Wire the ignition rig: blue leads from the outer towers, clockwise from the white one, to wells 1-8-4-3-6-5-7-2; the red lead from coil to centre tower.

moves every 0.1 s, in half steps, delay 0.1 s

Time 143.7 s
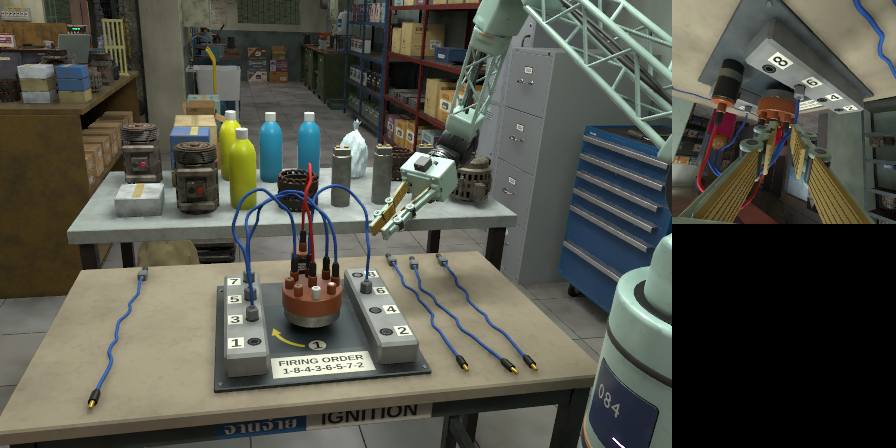C521 R533613552442545432577501436024e596469559

R551530406505454493500
R553530405505454493500
R551532406505454493500
R551530406506454495500
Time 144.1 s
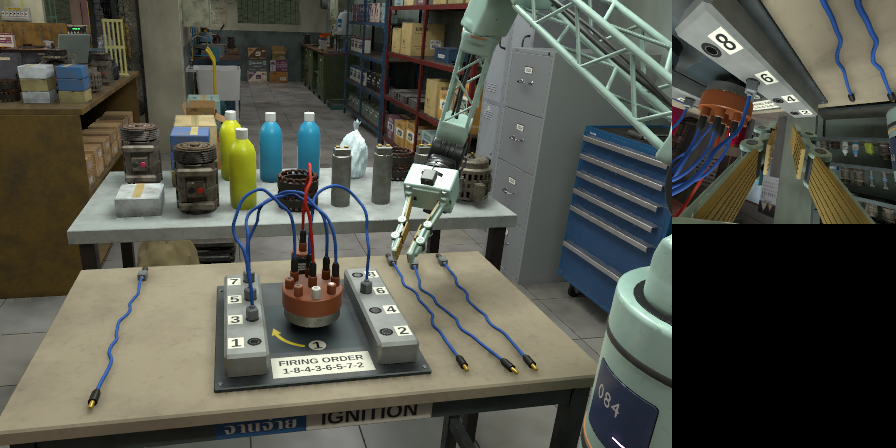C521 R544619533465549420592501460024e589469557

R550530405505454496500
R552530404505454496500
R552530404508456497500
R552530404508456497500
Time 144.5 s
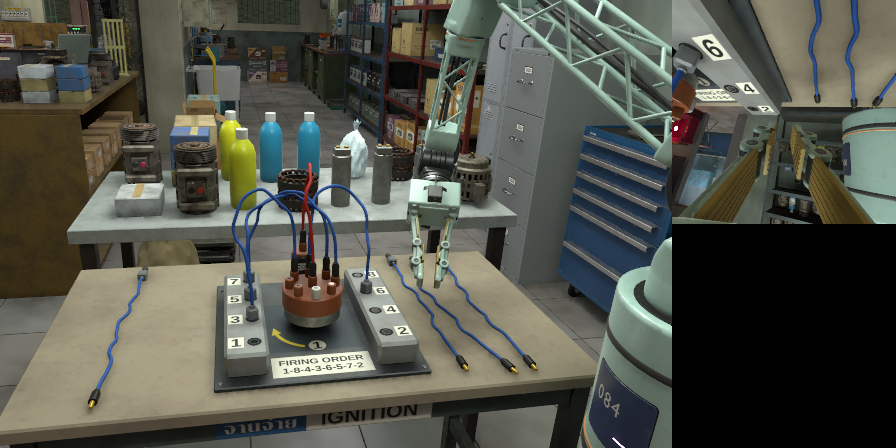C521 R555625514490553416599501489024e579468553

R551536406508456497500
R550548408506458498500
R540556425504468499500
R525562455503482498500
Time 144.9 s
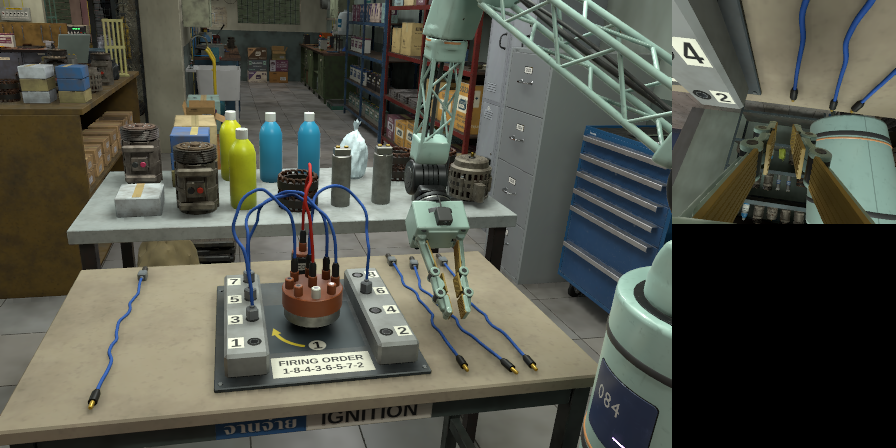C521 R565633495512556418599501516024e566468547

R511552481
R502528493502496499500
hold
hold
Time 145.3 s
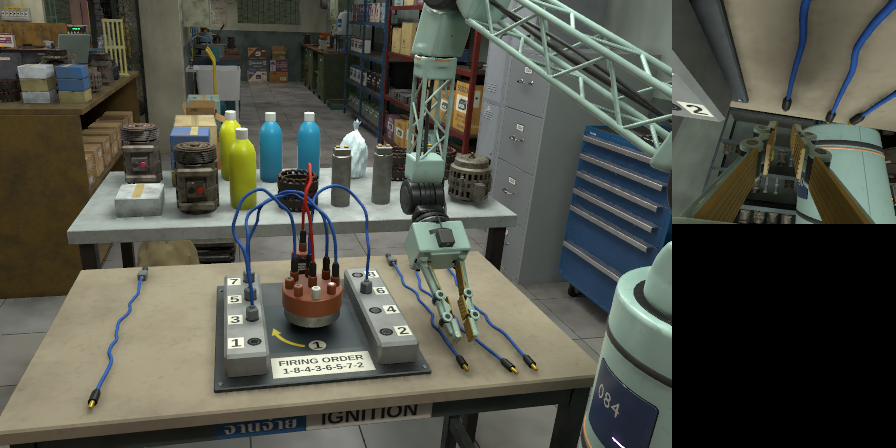C521 R568642491517556419598500521024e560477548

R499516498
R497534500500502500500
R497542500
R500540500500502500500
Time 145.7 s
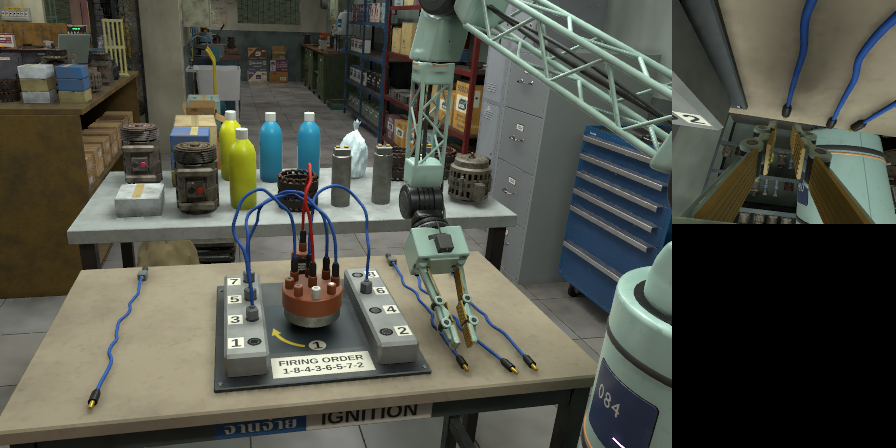C521 R567646491517557419598500521024e559479549

R500534500
R500528500
R500514500
hold
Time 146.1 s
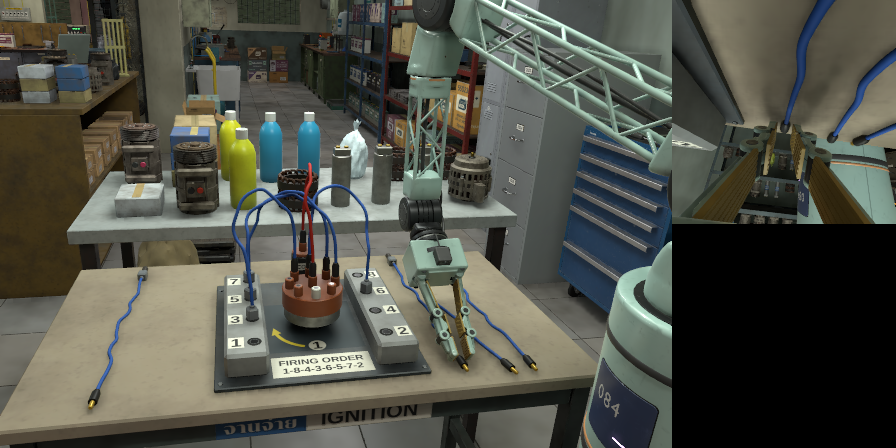C521 R567653491517556419598500520024e558487551

hold
R500500500500500500476
hold
hold
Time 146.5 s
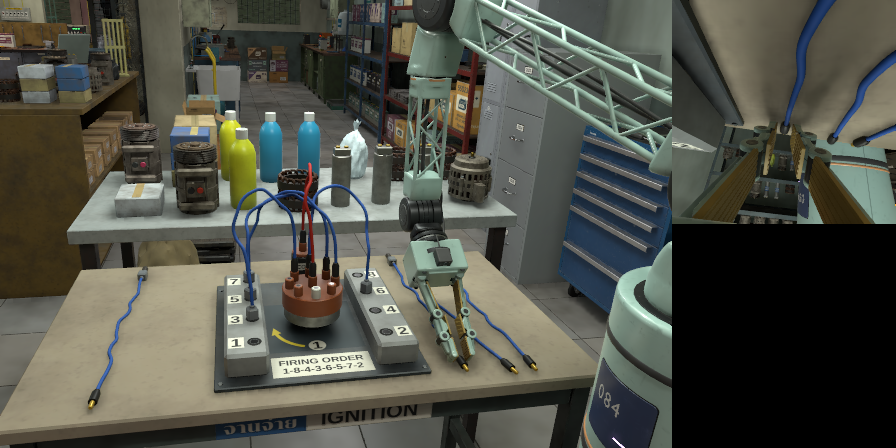C521 R567653491517556419598500520024e557487552

hold
hold
hold
hold
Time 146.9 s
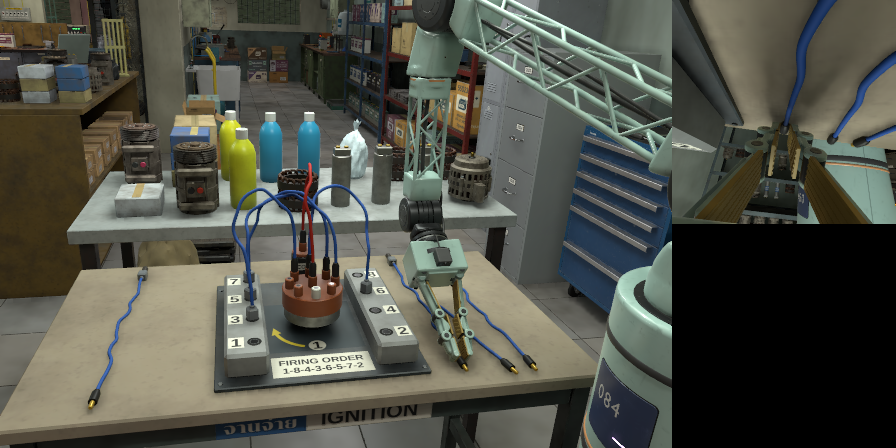C521 R567653491517556419598500520014e557487552

hold
R500472500
R500440500503500500500
R498410504506500501500
R495394509508500501500
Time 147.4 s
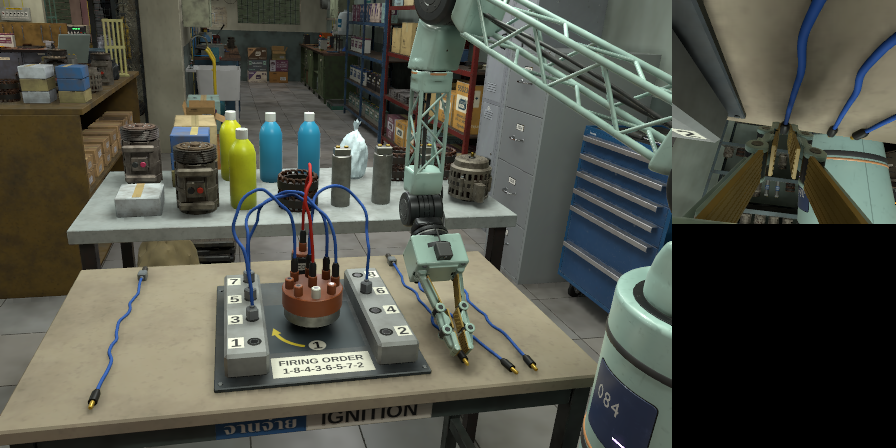C521 R567647491516557420598500520014e559481549

R491394512511502501500
R490402513515502503500
R488410514518502504500
R488412514520500502500
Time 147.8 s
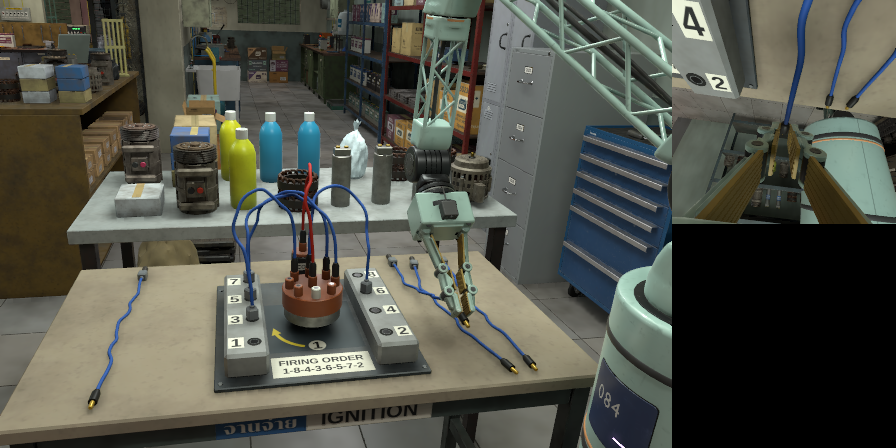C521 R566626493514566426598500519014e565454537

R490416513520500502500
R490416513520502502500
R488414514521502504500
R487412513524502504500
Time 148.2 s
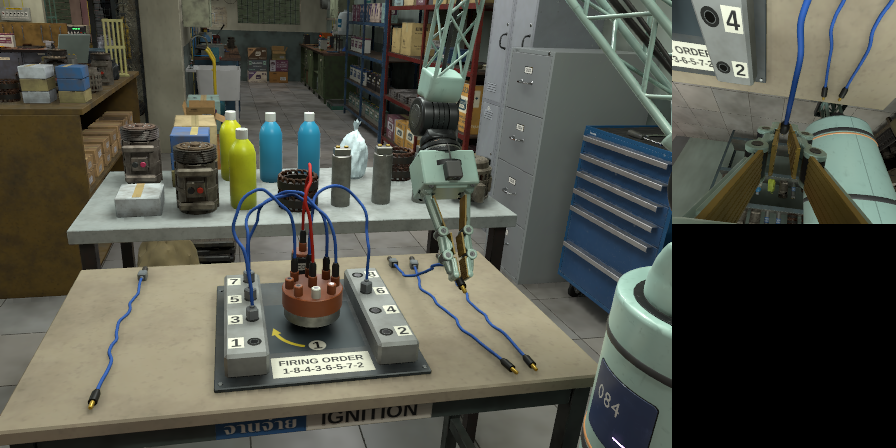C521 R563608496511577438598500518014e573430518

R488412514524502504500
R490414513522502503500
R488412514522502503500
R487410515524502501500
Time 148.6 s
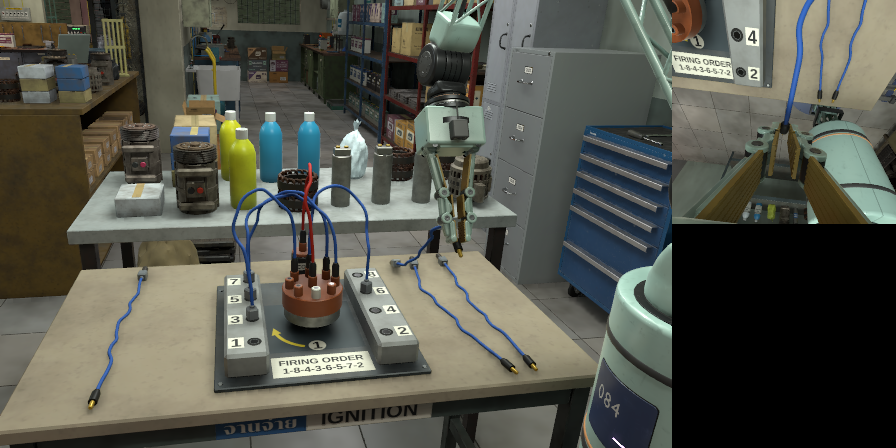C521 R561590499507588453599500516014e583409496

R485408514525502503500
R477406516527502505500
R465406517528502503500
R437432517531502504500
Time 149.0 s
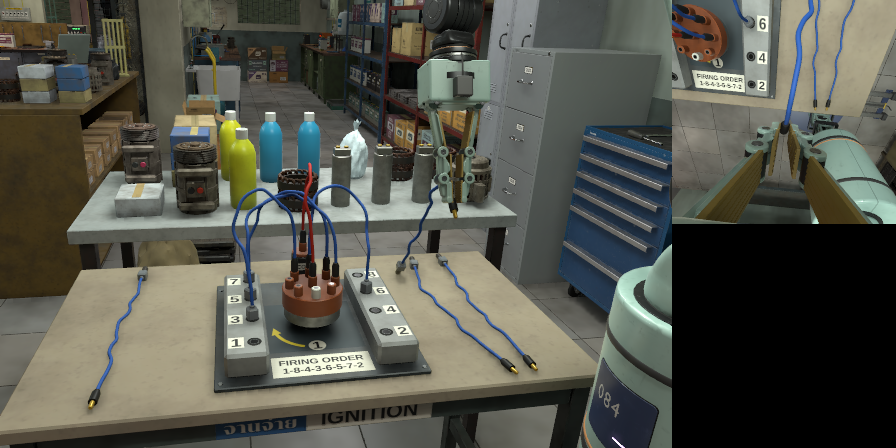C521 R558570502504595470599500514014e596394471

R409466513532502503500
R392510508534502504500
R393540503535504506500
R404554497532504508500
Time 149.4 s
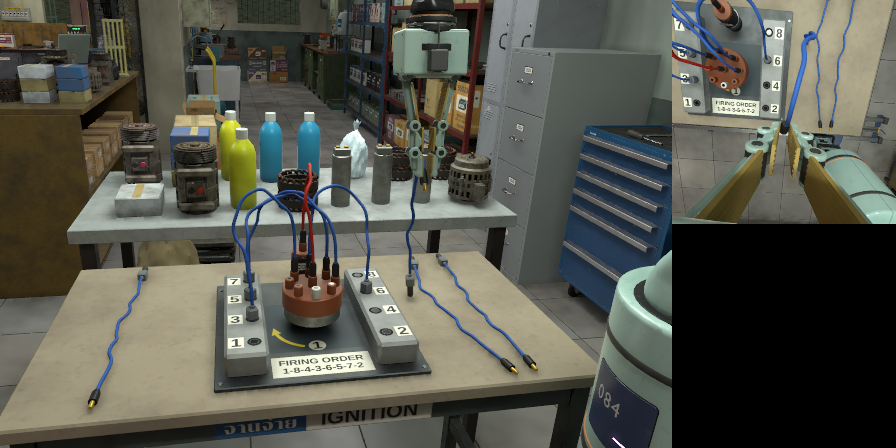C521 R541561505504600493599497512014e596390456

R409552495530502509500
R418546496527500509500
R425544495526500507500
R432542495522502506500
